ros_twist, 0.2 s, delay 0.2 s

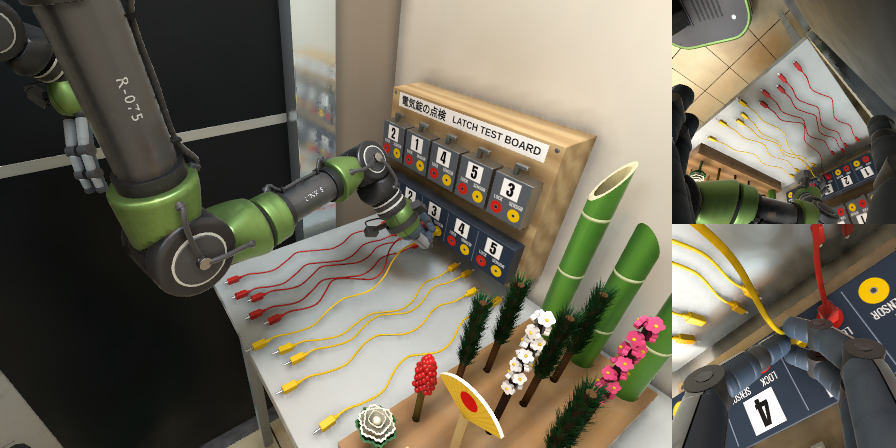R 364 -634 899, 42 -62 -66, 90 18 41, 0, tips 0 -4 143, 12 8 147, -12 6 145. L 308 -90 1114, 8 -22 -97, 96 -26 14, 126, tips 0 75 145, 12 -74 147, -12 -74 147. Base. Camera -282 -404 1370, 83 -4 -56, -5 -100 0

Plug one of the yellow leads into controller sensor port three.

right_twist: {linear: {x: 0.008, y: -0.020, z: 0.005}, angular: {x: -0.01, y: 0.00, z: -0.03}}
right_gripper: {position: 0.000}
right_thumb: {thumb_x: 0.000, thumb_y: 0.000, thumb_z: 0.000}
right_index: {index_x: 0.000, index_y: 0.000, index_z: 0.000}
right_middle: {middle_x: 0.000, middle_y: 0.000, middle_z: 0.000}
left_twist: {linear: {x: -0.002, y: 0.004, z: 0.001}, angular: {x: -0.01, y: 0.00, z: 0.00}}
left_gripper: {position: 0.126}
left_thumb: {thumb_x: 0.000, thumb_y: 0.000, thumb_z: 0.000}
left_index: {index_x: 0.000, index_y: 0.000, index_z: 0.000}
left_middle: {middle_x: 0.000, middle_y: 0.000, middle_z: 0.000}
cmd_vel: {linear: {x: 0.000, y: 0.000}, angular: {z: 0.00}}
